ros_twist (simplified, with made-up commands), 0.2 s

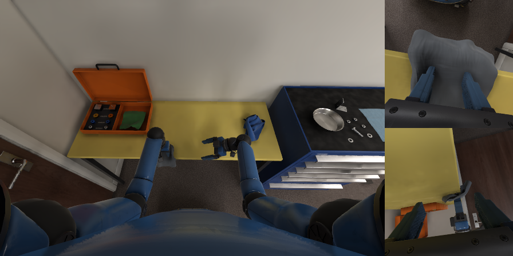R 480 -69 60, 6 82 -56, -100 7 0, 90. L 477 171 16, 0 0 -100, 1 100 0, 50. Base. Head 0 57. Camera 99 0 887, 54 0 -84, 0 -100 0

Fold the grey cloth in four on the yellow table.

right_twist: {linear: {x: 0.000, y: 0.000, z: 0.000}, angular: {x: 0.00, y: 0.00, z: 0.00}}
right_gripper: {position: 0.090}
left_twist: {linear: {x: 0.000, y: 0.000, z: 0.000}, angular: {x: 0.00, y: 0.00, z: 0.00}}
left_gripper: {position: 0.051}
cmd_vel: {linear: {x: 0.000, y: 0.000}, angular: {z: 0.00}}
head: {pan: 0.00, tilt: 0.00}
